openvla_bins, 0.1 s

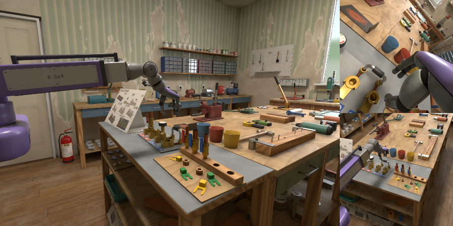R 2 1 844, 3 99 11, 86 -9 50, 46, tips 15 17 122, 24 79 123, 6 78 123, -8 32 78, -18 32 70. Base. Camera 323, 0 -98 -18

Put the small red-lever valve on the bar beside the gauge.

140 133 111 127 128 127 127 128 128 128 128 128 128 128 128 128 128 128 128 128 128 128 128 128 128
